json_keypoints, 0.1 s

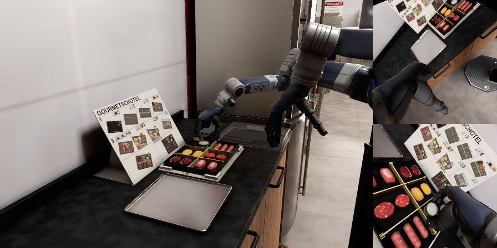R 460 -357 81, 1 0 -100, 100 -6 1, 50, tips 15 16 124, 23 80 126, 6 82 125, -10 41 65, -22 39 60. L 303 185 272, -30 22 -93, -76 53 37, 96, tips 15 12 123, 21 -106 124, 4 -106 125, -13 -107 122, -28 -104 102. Base. Camera 624 888 549, -5 -95 -31, -100 7 -3
{"right": {"points": [459.4, -357.1, 200.6, 424.9, -355.0, 80.4, 495.1, -359.6, 80.8], "thumb": [15.3, 15.9, 124.4], "index": [23.3, 80.1, 125.6], "middle": [6.0, 82.4, 125.0], "ring": [-10.2, 40.7, 65.4], "little": [-21.6, 38.9, 59.6]}, "left": {"points": [339.3, 158.8, 383.5, 258.9, 216.0, 293.9, 347.1, 154.4, 250.5], "thumb": [15.1, 12.0, 123.1], "index": [21.1, -105.7, 124.2], "middle": [4.0, -106.2, 125.3], "ring": [-12.5, -106.9, 121.5], "little": [-28.1, -104.4, 102.2]}, "base": [0.0, 0.0, 0.000]}

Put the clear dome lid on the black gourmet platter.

{"right": {"points": [432.4, -353.7, 200.7, 401.7, -346.8, 80.8, 462.2, -360.4, 80.6], "thumb": [15.3, 18.2, 124.4], "index": [23.3, 75.6, 125.5], "middle": [6.0, 74.6, 125.0], "ring": [-10.2, 40.6, 65.5], "little": [-21.3, 39.0, 59.6]}, "left": {"points": [339.6, 158.7, 383.5, 259.2, 215.9, 293.9, 347.4, 154.3, 250.5]}, "base": [-0.1, -0.2, 0.000]}
